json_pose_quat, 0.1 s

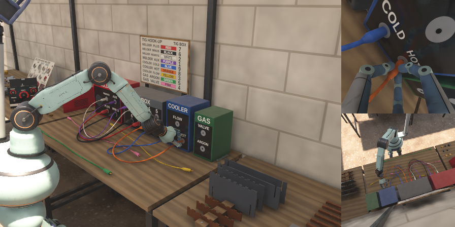R 638 -314 70, 79 0 -61, 30 -87 40, 13, tips 0 -17 145, 7 4 141, -16 9 145. Base. Camera -529 -1393 782, 68 66 -33, 70 -71 1
{"arm": {"position": [0.638, -0.314, 0.070], "rotation": [0.116, 0.867, 0.231, 0.427], "gripper": 0.013, "thumb": [0.000, -0.017, 0.145], "index": [0.007, 0.004, 0.141], "middle": [-0.016, 0.009, 0.145]}, "base": [0.000, 0.000, 0.000]}

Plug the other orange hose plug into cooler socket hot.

{"arm": {"rotation": [0.117, 0.865, 0.231, 0.429], "gripper": 0.019, "thumb": [0.000, -0.020, 0.145], "index": [0.011, 0.006, 0.141], "middle": [-0.020, 0.010, 0.145]}}
